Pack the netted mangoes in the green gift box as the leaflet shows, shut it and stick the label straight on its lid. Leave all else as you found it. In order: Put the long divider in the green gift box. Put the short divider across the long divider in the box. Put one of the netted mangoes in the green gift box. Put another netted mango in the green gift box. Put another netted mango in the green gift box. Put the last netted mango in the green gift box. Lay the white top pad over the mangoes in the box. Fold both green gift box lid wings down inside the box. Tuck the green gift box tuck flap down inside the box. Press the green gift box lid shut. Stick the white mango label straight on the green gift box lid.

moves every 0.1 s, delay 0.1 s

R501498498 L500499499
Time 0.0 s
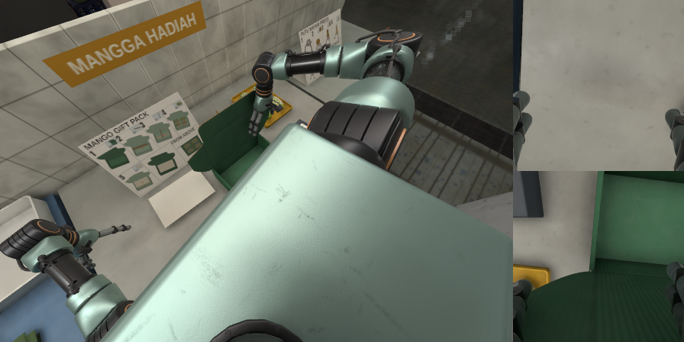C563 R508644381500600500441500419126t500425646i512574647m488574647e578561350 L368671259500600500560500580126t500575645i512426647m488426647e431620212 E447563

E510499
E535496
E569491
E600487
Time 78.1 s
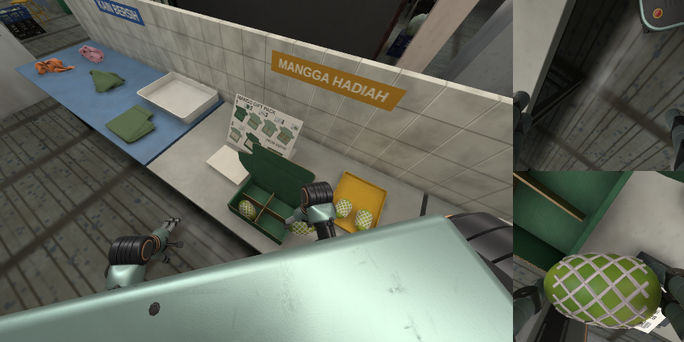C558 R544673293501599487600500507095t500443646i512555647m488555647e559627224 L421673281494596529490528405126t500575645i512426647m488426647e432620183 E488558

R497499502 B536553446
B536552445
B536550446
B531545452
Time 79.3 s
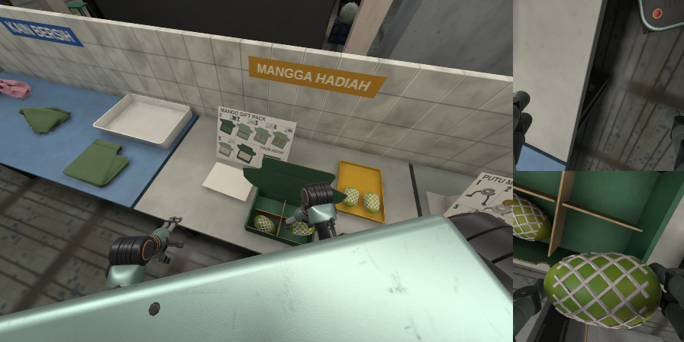C558 R545673293501599487600500507095t500443646i512555647m488555647e556627224 L421673281494596529490528404126t500575645i512426647m488426647e429620186 E488558

hold
hold
hold
hold
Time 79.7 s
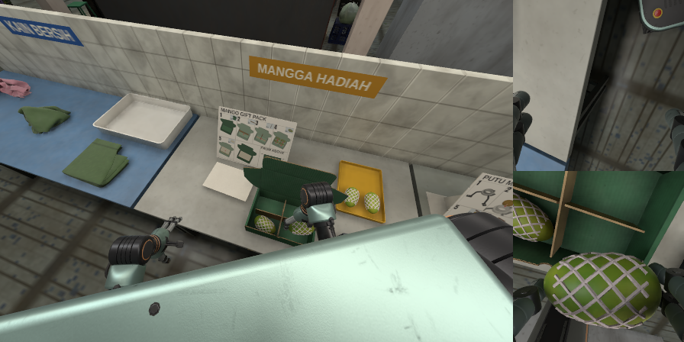C558 R545673293501599486600500507095t500443646i512555647m488555647e558627223 L422674281494596528490528404126t500575645i512426647m488426647e431620185 E488558

hold
R499521498
R496543497500499500500
R496551496
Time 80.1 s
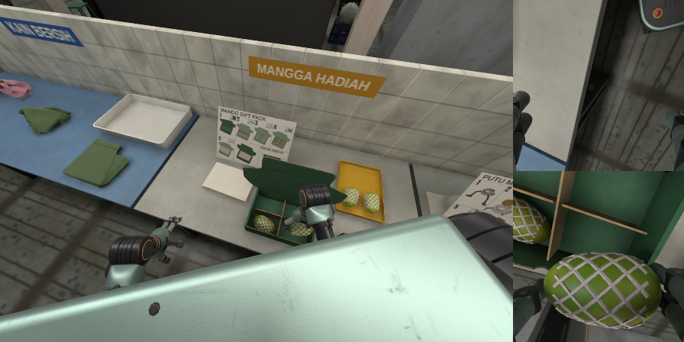C558 R544682292501599486600500508095t500443646i512555647m488555647e557627222 L422673281494596529490528404126t500575645i512426647m488426647e430620185 E488558

R498549497
R501543499
R501539500
R501530500
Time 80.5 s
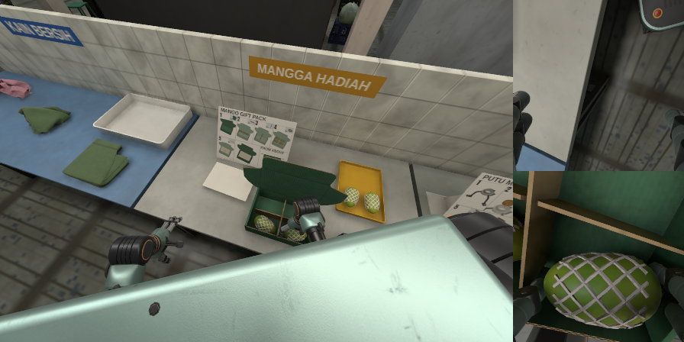C558 R544703292501599486600500508095t500443646i512555647m488555647e558627224 L422673281494596528490528404126t500575645i512426647m488426647e430620185 E488558

R500520500t500508500i500494500m500495500
R500509499t500503500i500498500m500498500
Rt500499500i500501500m500501500
Rt500498500i500502500m500503500
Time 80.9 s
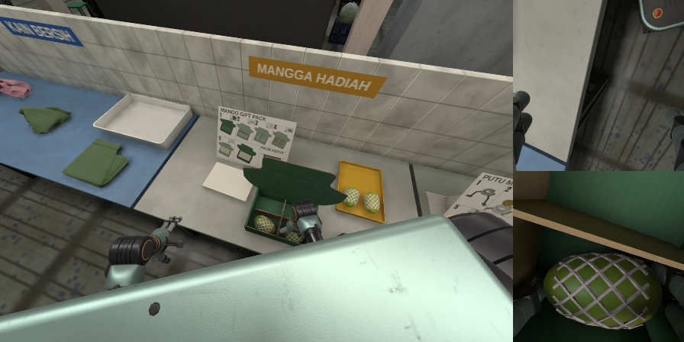C558 R544707292501599486600500508098t500441646i512556647m488556647e559628225 L422674281494596528490528404126t500575645i512426647m488426647e430620185 E488558

Rt500497500i500503500m500504500
hold
hold
hold
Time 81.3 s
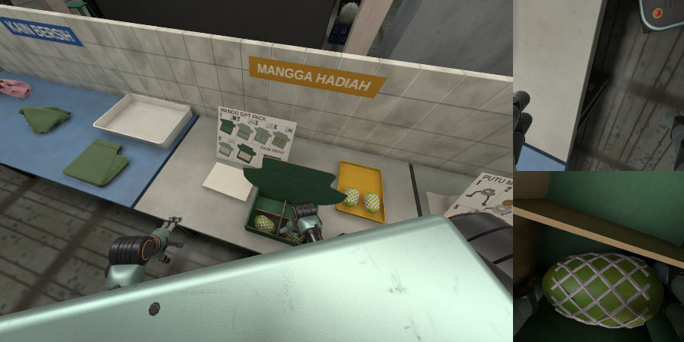C558 R544707292501599486600500508103t500439646i512559647m488558647e559628225 L422674281494596528490528404126t500575645i512426647m488426647e430620185 E488558

Rm500502500
hold
Rm500502500
Rt500500501m500502500
hold
R501497500t500501501
R501487500t500501500m500502499
R501475500
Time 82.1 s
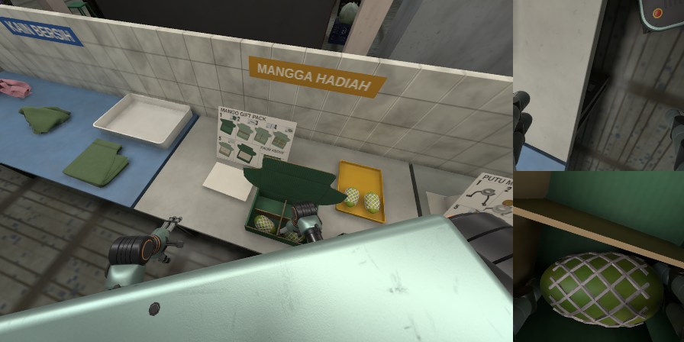C558 R544705292501599486600500508104t500438646i512559647m488559648e559628224 L422673281494596528490528404126t500575645i512426647m488426647e430620185 E488558

R501464499
R502457499t500495500i500505501m500508499
R507454497t500491499i500510500m500515498
R516457494499499500500m500510499
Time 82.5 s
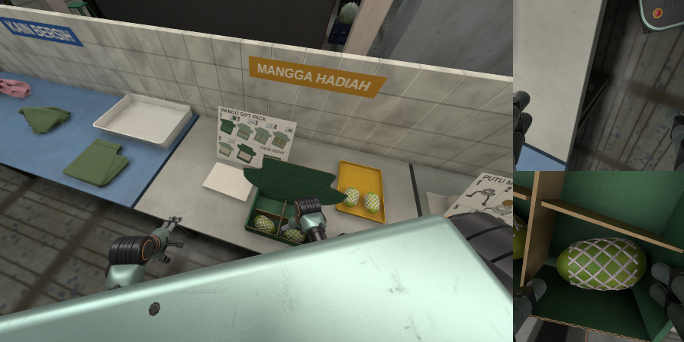C558 R545688292501599487600500508113t500434646i512564647m488565647e559626221 L422674281494596528490528404126t500575645i512426647m488426647e430620185 E488558

R531474491499497500500m500505499
R544491488499495500500m500499500
R552500487498495500500
R551503489498494500500
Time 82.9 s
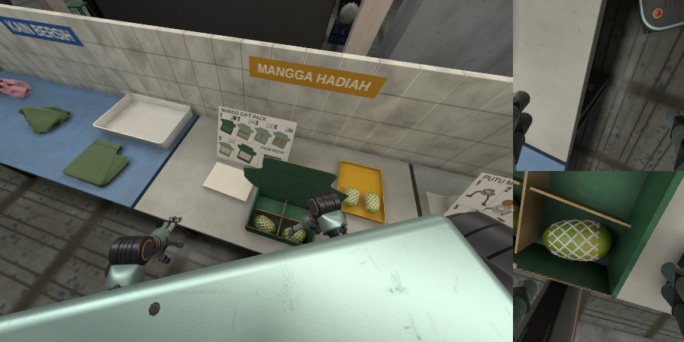C558 R561681287502599486599500514122t500430645i512568647m488569646e587621221 L422674281494596529490528404126t500575645i512426647m488426647e430620185 E488558

R551505490498494500500
R551507492498493500500
R553507495498491500500
R556507500498490500500
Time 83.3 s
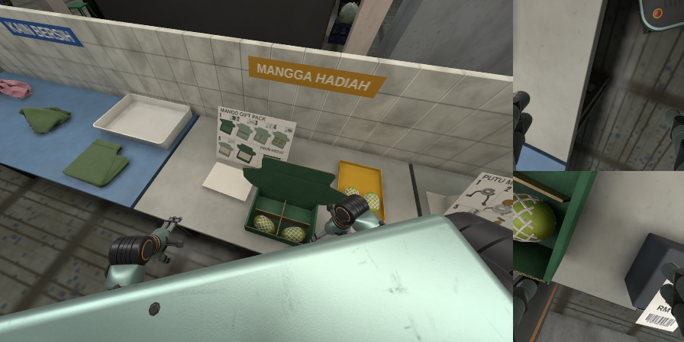C558 R583684284504598483597500525122t500430645i512568647m488569646e619600230 L422673281494596529490528404126t500575645i512426647m488426647e430620185 E488558

R561508507498488499500
R560507518498486499500
R554504533498484499500
R546500546498483498500
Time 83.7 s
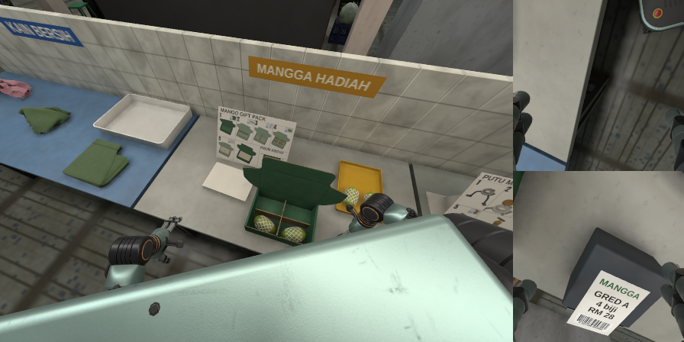C558 R607687291509598481590500543122t500430645i512568647m488569646e632584245 L421673281494596529490528404126t500575645i512426647m488426647e429620185 E488558

R536497554497482497500
R529495557497481497500
R529496557497479497500
R536499553497477496500
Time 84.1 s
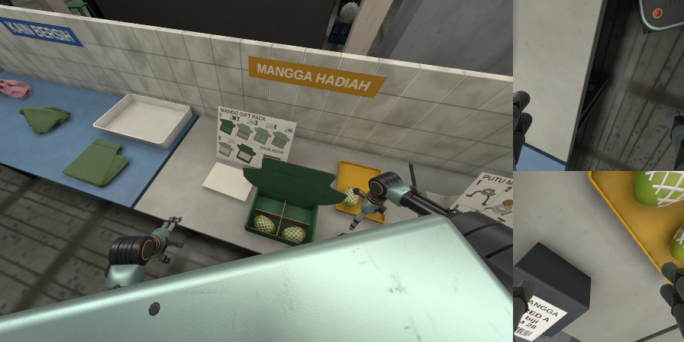C558 R622686315517597480575500566122t500430645i512569647m488569646e624599254 L422673281494596528490528404126t500575645i512426647m488426647e430620185 E488558

R544504544497476496500
R549509533498476495500
R549513522498476495500
R538513511499481496500
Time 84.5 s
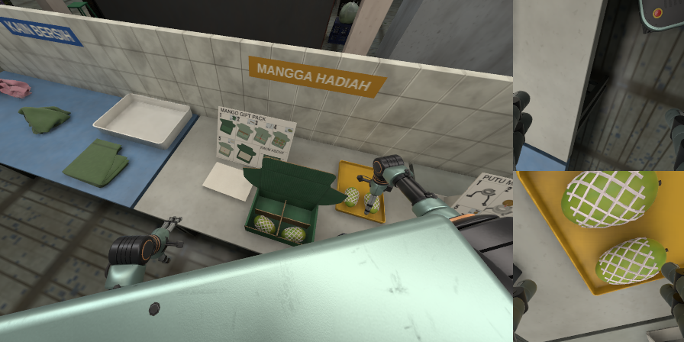C558 R642690330527595484549501587122t500430645i512569647m488569646e616606266 L422673281494596528490528404126t500575645i512426647m488426647e430620184 E488558

R519507503500490497500
hold
hold
hold
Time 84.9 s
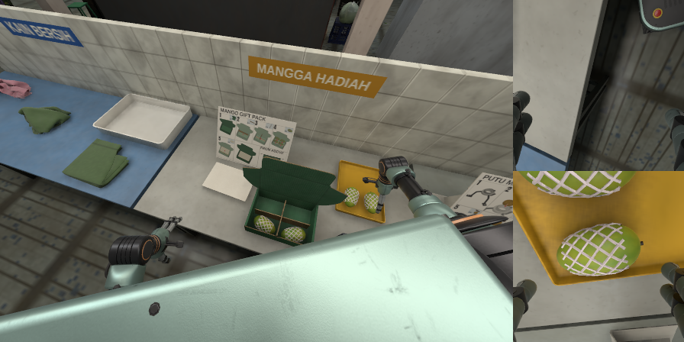C558 R647692331531594486541500591122t500430645i512568647m488569646e615606267 L422673281494596528490528404126t500575645i512426647m488426647e430620185 E488558

hold
hold
R499499499
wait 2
R498512499
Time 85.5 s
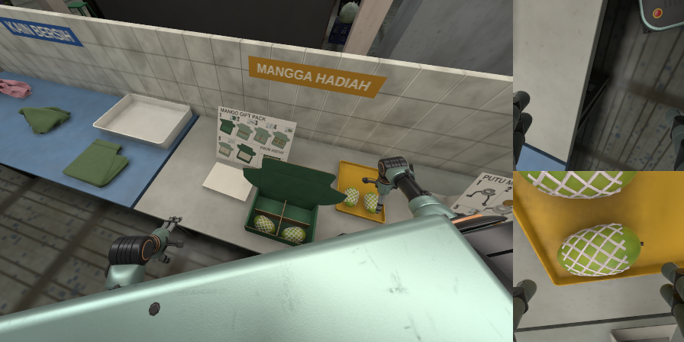C558 R647692331531594486541500591122t500430645i512568647m488569646e615606267 L422673281494596528490528404126t500575645i512426647m488426647e430620185 E488558

R497525500500499500500
R497529500
R499525500
R500520499
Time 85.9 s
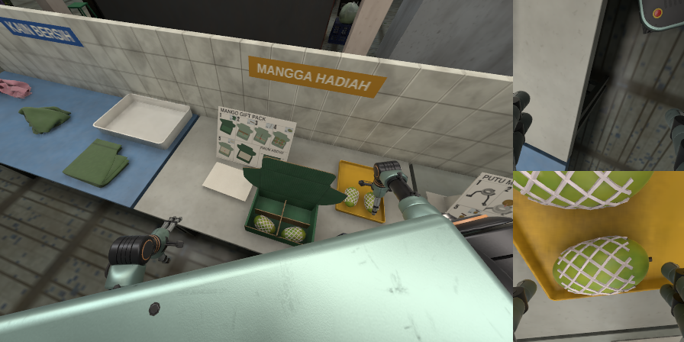C558 R647702331531594486540500592122t500430645i512568647m488569646e608611272 L422673281494596528490528404126t500575645i512426647m488426647e430620185 E488558

R499514499
R499507499
hold
hold
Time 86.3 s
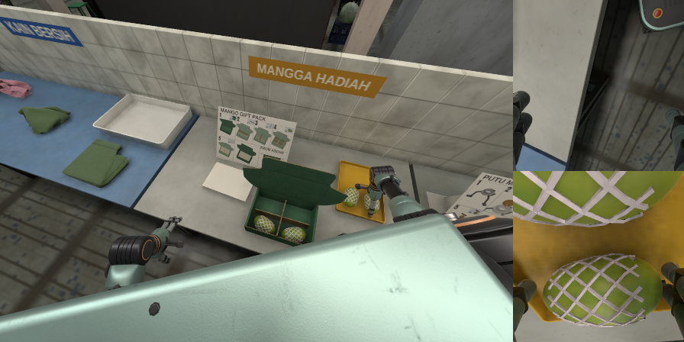C558 R646707331531594486540500592122t500430645i512568647m488569646e605613274 L422673281494596528490528404126t500575645i512426647m488426647e430620185 E488558

Rt500505500i500496500m500495500
Rt500513500i500488500m500488500
Rm500488500
Rt500509500i500491500m500495500
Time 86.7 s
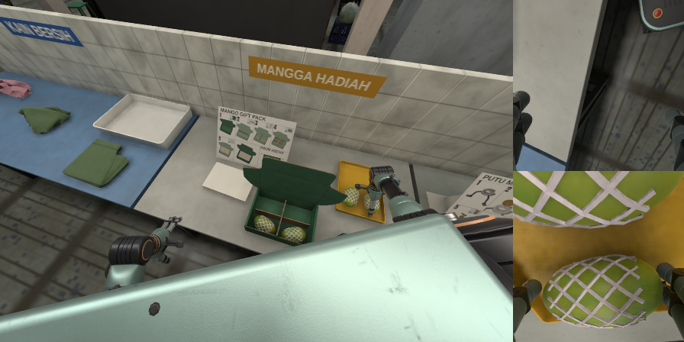C558 R646707331531594486540500592101t500440645i512558647m488558647e605613274 L422673281494596528490528404126t500575645i512426647m488426647e430620185 E488558

Rt500498500m500496500
Rt500497501i500499500
Rt500501502i500497501m500494501
Rt500507502i500494501m500492501
hold
